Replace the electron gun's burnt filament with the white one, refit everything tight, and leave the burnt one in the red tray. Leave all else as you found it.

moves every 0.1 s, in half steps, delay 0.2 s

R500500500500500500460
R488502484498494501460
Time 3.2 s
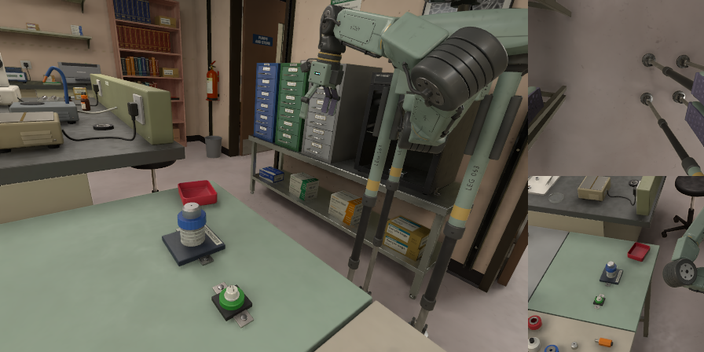C521 R540525443492599512569496572120e574492355

R469506461497484502460
R451508439496474505460
R437510425494468509460
R431512416494464509465
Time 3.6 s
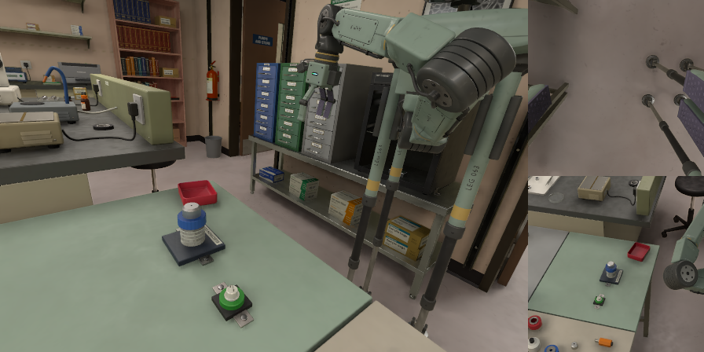C521 R534526436489599510562499579102e578493353

R430510415494464509500
R429510413495464511500
R429512413495464514500e523508488
R429512413495464514500e517510490
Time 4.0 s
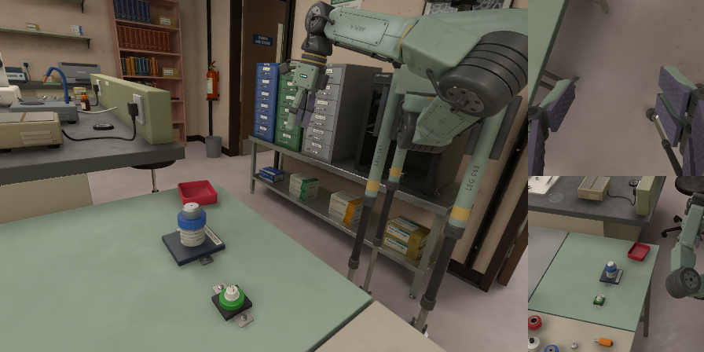C521 R519528418482598503539505592066e585494349

R431510416498464514500
R430510415499464516500
R430510415499466516500
R429512416499466516500
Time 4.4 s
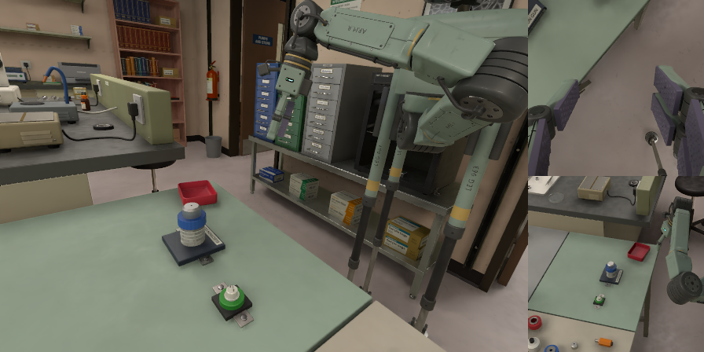C521 R504530399473596495513509599067e588496348

R429512416500464517500
R430510415500466517500
R429510413501466519500
R431510419503466518500e485520496
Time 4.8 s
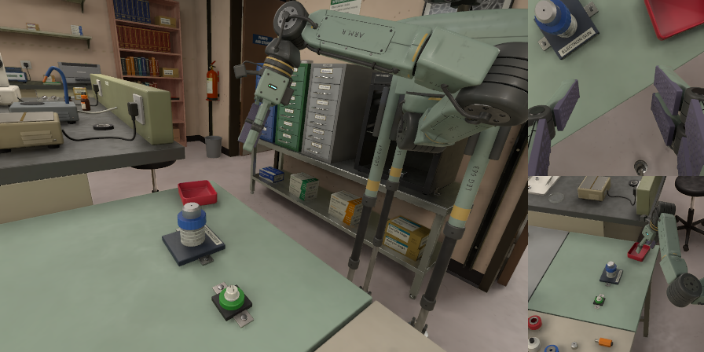C521 R489533381465593487486508599067e588497347

R431510419504468519500
R436510426503472518500
R447508437502476516500
R464504462501484512500
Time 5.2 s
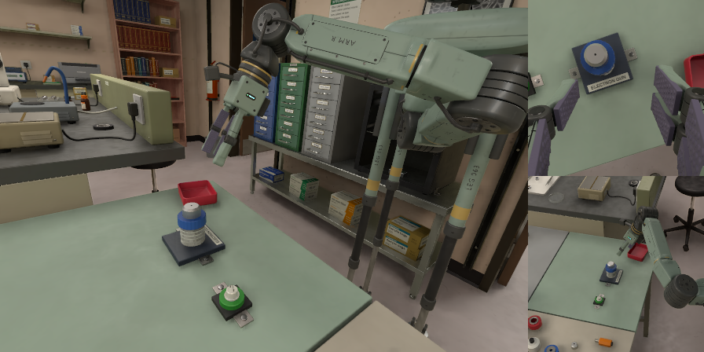C521 R475535364458589481463503593067e584501347

R484500485
hold
hold
R500502500499506498500
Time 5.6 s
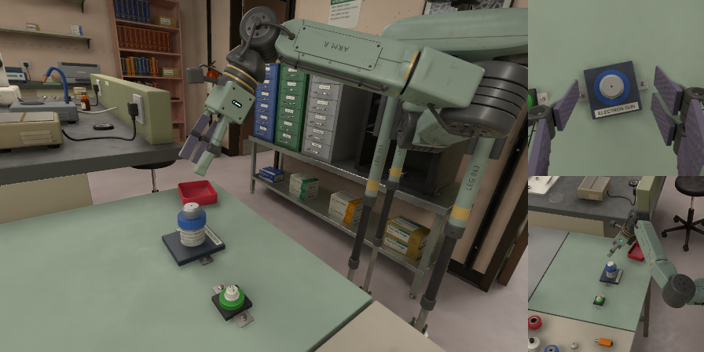C521 R471536359455587478457500590067e583503347

R499508498487536485500
R495516496473568470500
R495520496471586464500
R496520498473590463500
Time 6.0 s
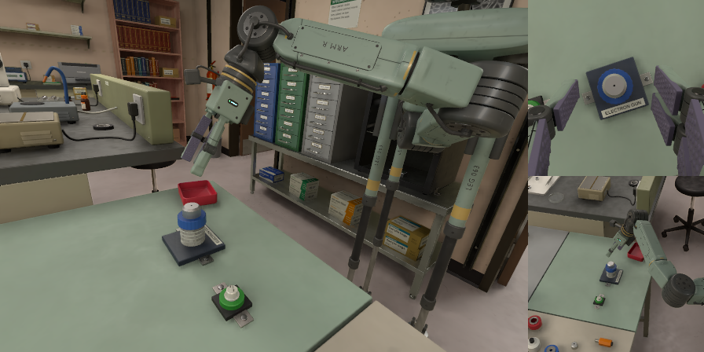C521 R470537358460589481482513597067e580502348

R498518497475592466500
R495518496479594468500
R496520495483596470500
R496520498486596471500
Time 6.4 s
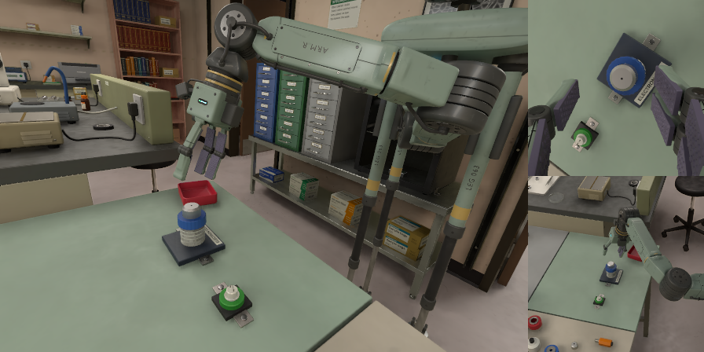C521 R470541357471595486543526587067e575503350

R496518495487596472500
R495518496491598474500
R496520495495598476500
R496520495499600478500
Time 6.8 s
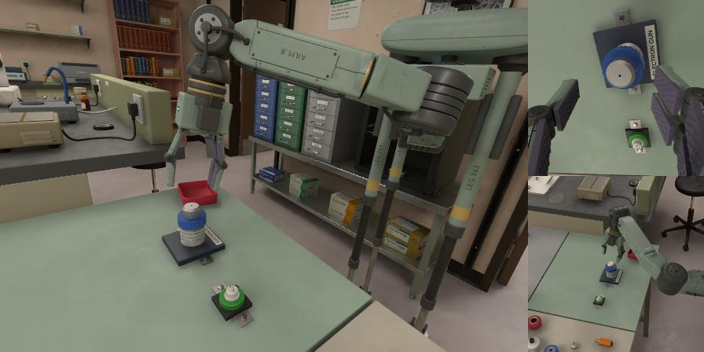C521 R469546356486599494596515525067e565505355

R498522497501600482500
R496524498501600484500
R497532500500602490500
R500538500500602497500
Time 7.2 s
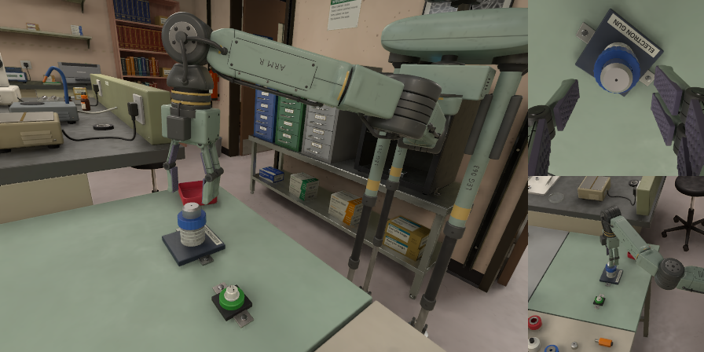C521 R468550356499600500588501453067e557508360

R502540499500598500500
R502536499500592500500
R498522501500556500500
hold
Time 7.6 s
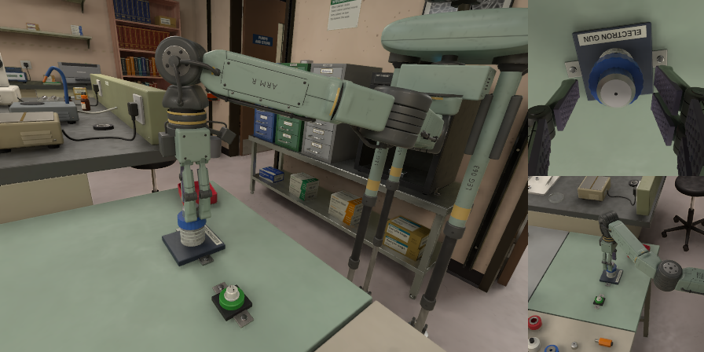C521 R468559356501600500536500407067e557513359

hold
hold
R500510500500512500500
R502520499500522500460
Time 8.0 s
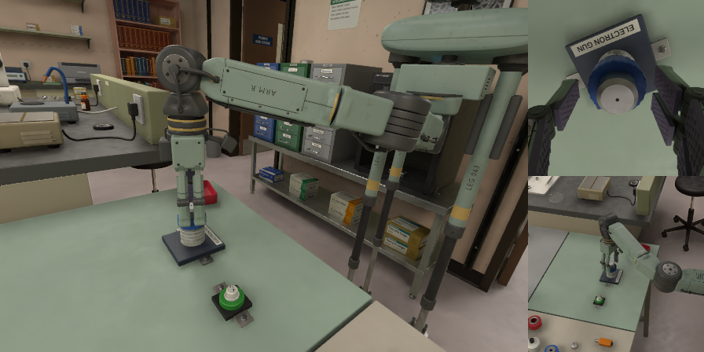C521 R468559356500600500527500404067e557514359

R502516499500516500460
R500506500500504500460
R500500500500500500460
R500500500500500500460
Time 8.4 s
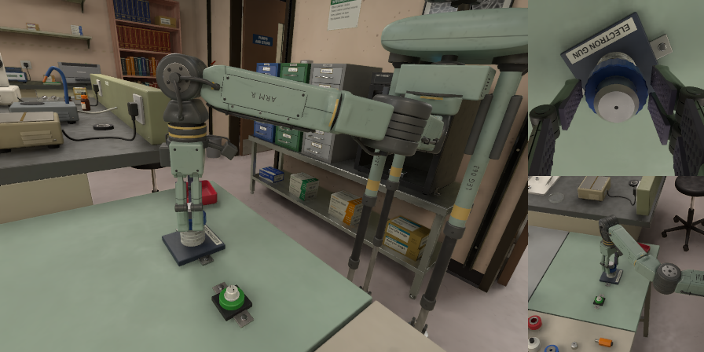C521 R468562356500600500517500401053e557515359

R500500500500500500490
R500500500500500500490
R500500500500500500490
R500500500500492500500
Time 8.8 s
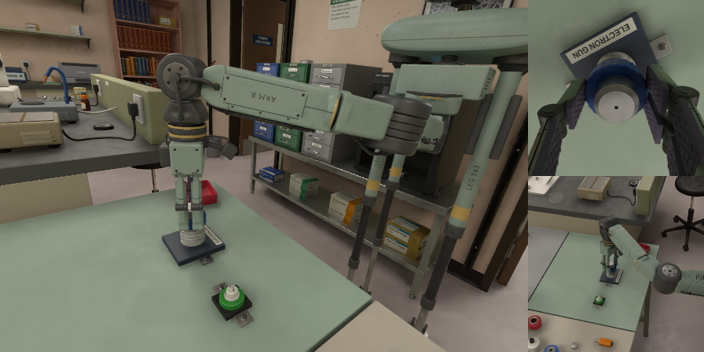C521 R468562355500600500517500401052e557515359

R500500500500450500500
R500500500500404500500
R500500500500380500500e500502500
R500500500500378500500
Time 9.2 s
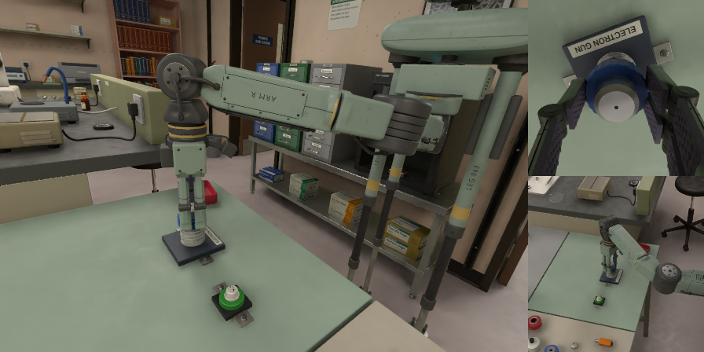C521 R468562356500600500549500413052e557515359

R500500500500378500500
R500500500500378500500
R502500499500378500500
R502500499500378500500
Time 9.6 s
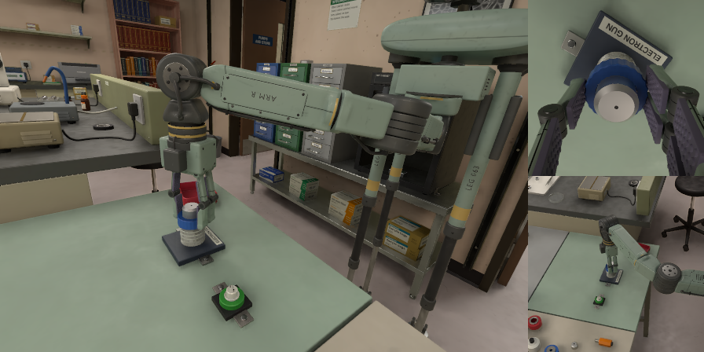C521 R468562356500600500599500484052e557515359

R502500499500380500500
R503500500500376500500
R503500500500378500500
R503500500500380500500
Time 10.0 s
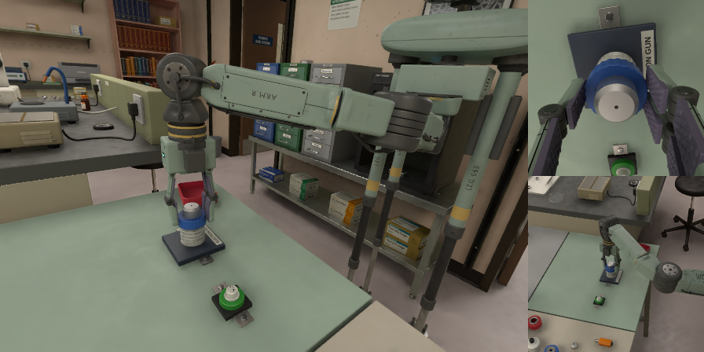C521 R468562355500600500573500568052e557513359

R503500500500380500500
R503500500500378500500e499500498
R503500500500380500500
R501500502500380500500
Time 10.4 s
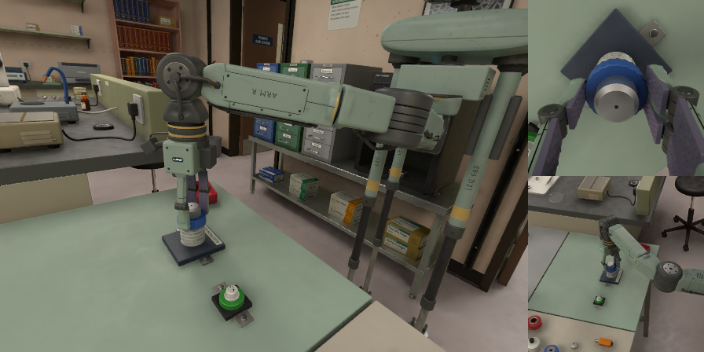C521 R468562355500600500492500600052e557513359

R501500502500380500500
R501500502500378500500
R501500502500378500500
R501500502500380500500
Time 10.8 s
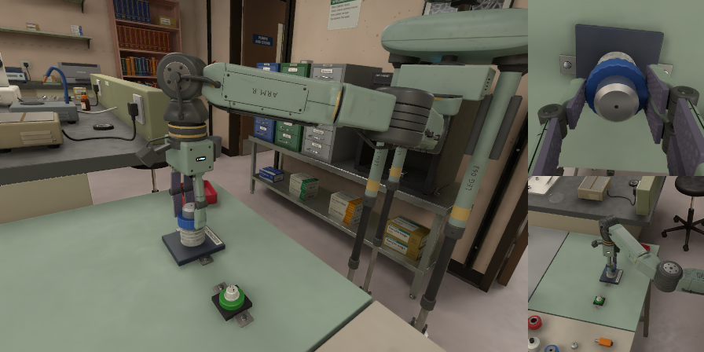C521 R468562355500600500417500556052e558512359

R501500502500378500500
R501500502500376500500
R501500502500376500500
R500500503500380500500
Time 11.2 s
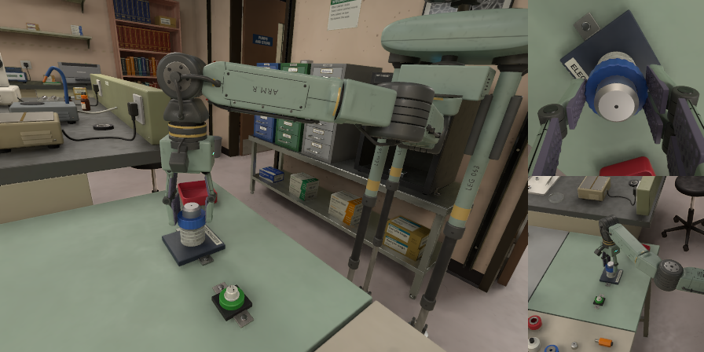C521 R468562355500600500402500482052e558510359

R500500503500380500500
R498500501500386500500
R500500500500428500500
hold
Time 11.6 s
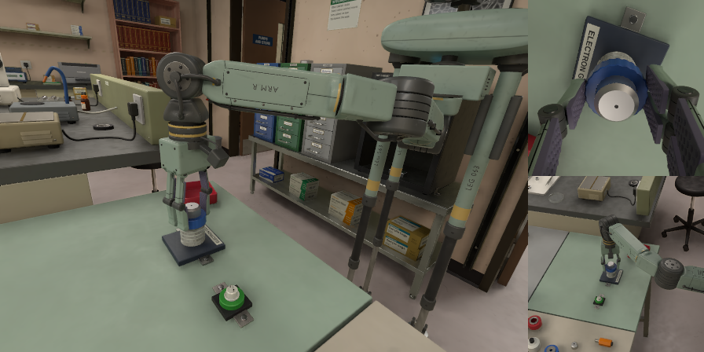C521 R468562355500600500453500412052e558508360

R500500500500496500500
hold
R500500500500500500512
hold
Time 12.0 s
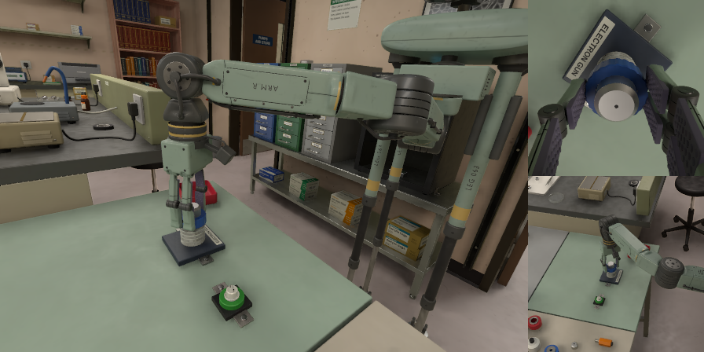C521 R468562355500600500472500404052e558508360

R500500500500502500500
hold
R500500500500508500500
R500500500500550500500
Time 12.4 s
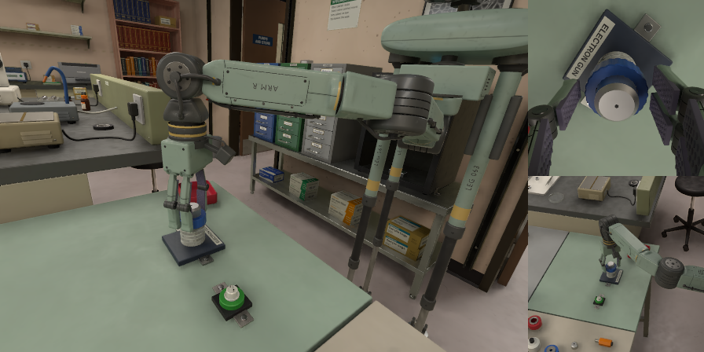C521 R468562355500600500471500404064e558508360

R500500500500594500500
R500500500500618500500
R500500500500622500500
R500500500500622500500
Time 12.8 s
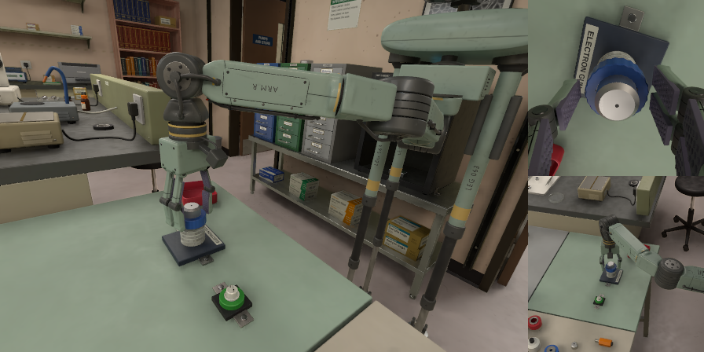C521 R468562355500600500424500435064e558509360

R500500500500620500500
R500502500500620500500
R500502500500622500500
R500500500500622500500
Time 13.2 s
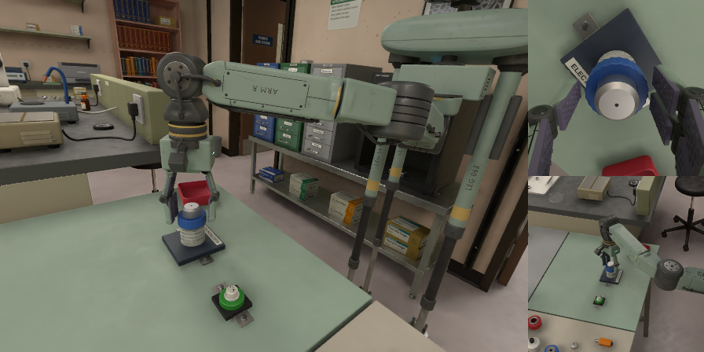C521 R468562356500600500402500518064e558510359

R500500500500624500500
R500500500500622500500
R500500500500620500500
R500500500500620500500
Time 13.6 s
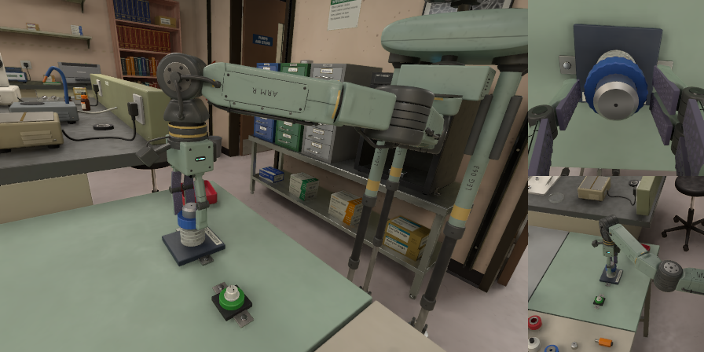C521 R468562356500600500454500589064e558512359

R500500500500620500500
R500500500500622500500
R500500500500622500500
R500500500500622500500
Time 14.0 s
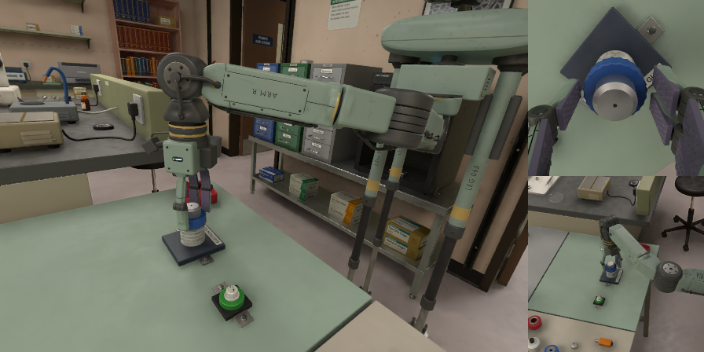C521 R468562356500600500539500592064e558513359

R500500500500620500500
R500502500500622500500
R500502500500622500500
R500500500500620500500
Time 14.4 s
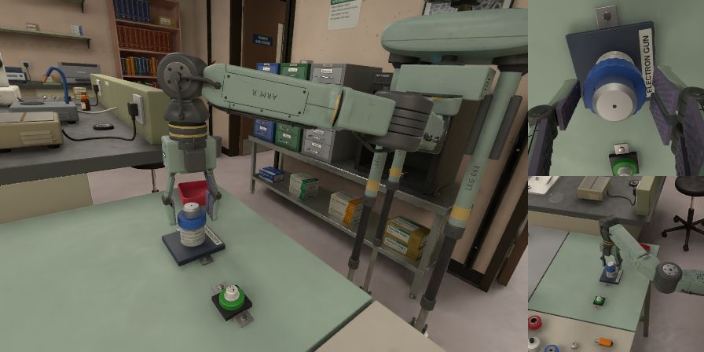C521 R468562356500600500597500526064e557514358

R500500500500622500500
R500500500500620500500
R500500500500620500500
R500500500500620500500
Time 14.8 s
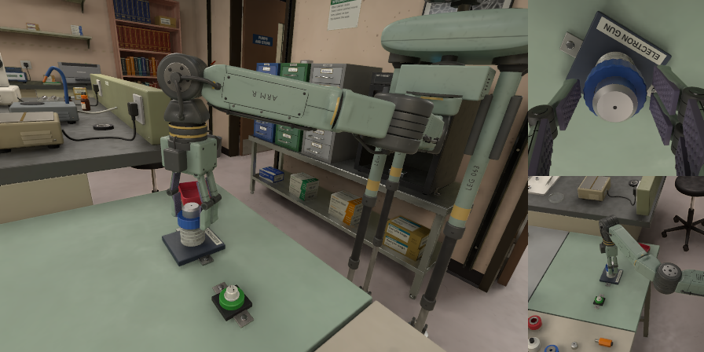C521 R468562355500600500581500441064e557515358

R500500500500612500460
R500500500500574500460
R500500500500530500460
R500500500500506500460
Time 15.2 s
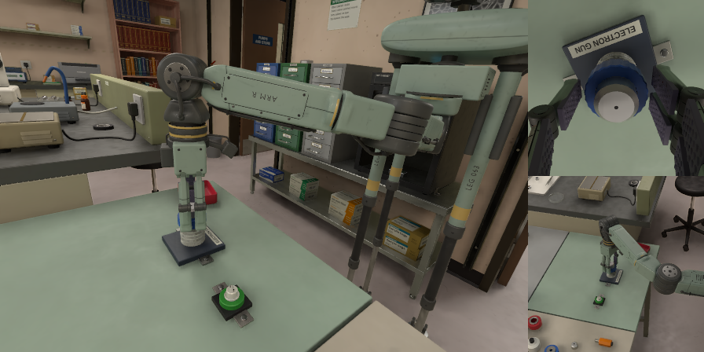C521 R468562355500600500519500402057e557515358

R500500500500492500490
R500500500500450500490
R500500500500404500490e497506500
R500500500500382500500
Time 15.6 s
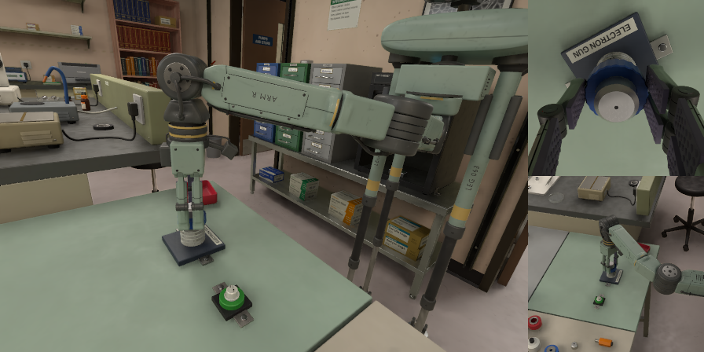C521 R468562356500600500531500405052e557515358

R500500500500378500500
R500500500500380500500
R500500500500378500500
R502500499500378500500
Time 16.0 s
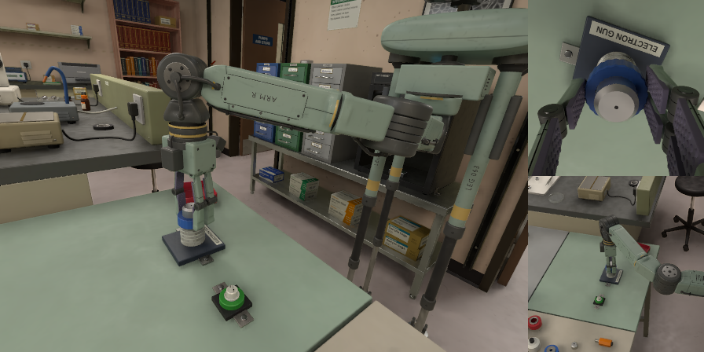C521 R468562356500600500593500462052e557515358

R502500499500378500500
R502500499500378500500
R502500499500380500500
R503500500500380500500
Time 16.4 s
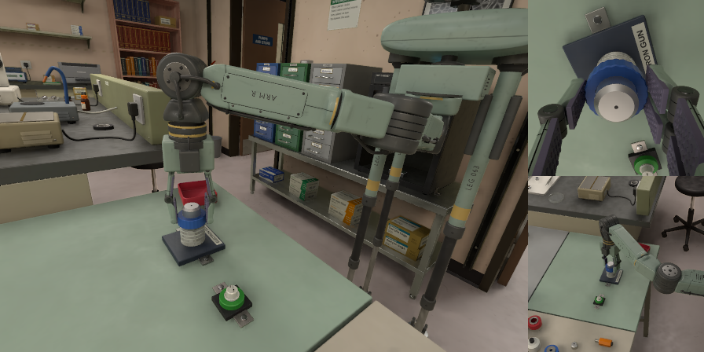C521 R468562356500600500587500550052e557514359

R503500500500376500500
R503500500500376500500
R503500500500380500500
R503500500500378500500
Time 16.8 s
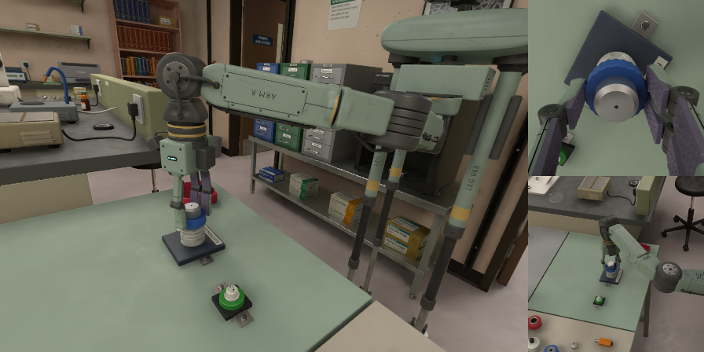C521 R468562355500600500516500599052e557513359

R503500500500380500500
R501500502500378500500
R502500503500378500500
R502500503500378500500
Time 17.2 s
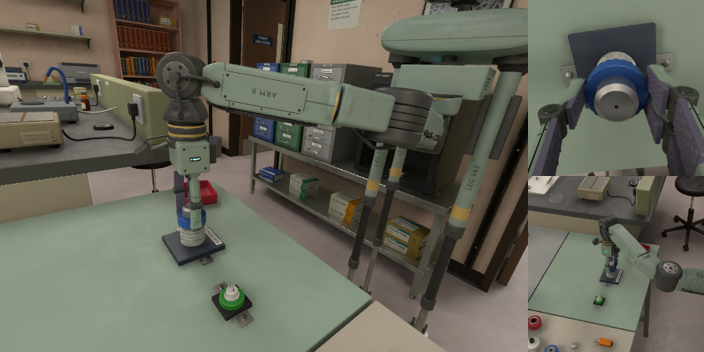C521 R468562355500600500433500574052e557512359

R501500502500380500500
R501498502500382500500
R501498502500378500500
R500498503500378500500
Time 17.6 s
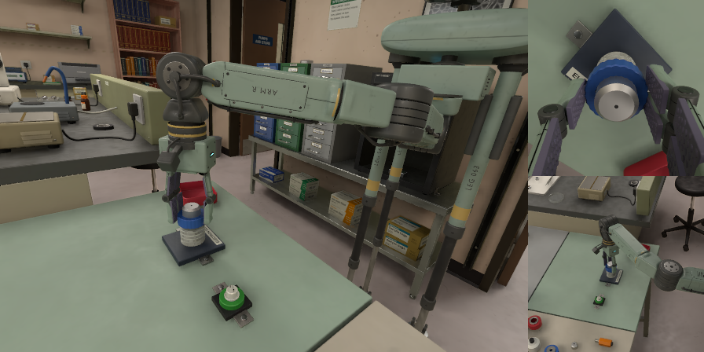C521 R468562355500600500400500493052e558510359

R500498503500380500500
R500496503500380500500e503500500
R498496501500388500500
R498496501500428500500
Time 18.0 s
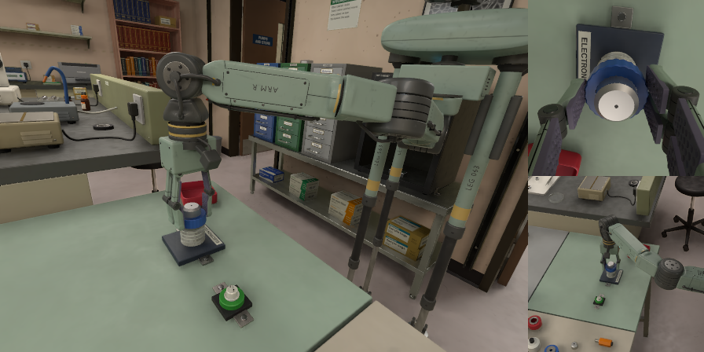C521 R468562355500600500443500418052e558509360

R500496500500472500500
hold
hold
R498496501500502500512
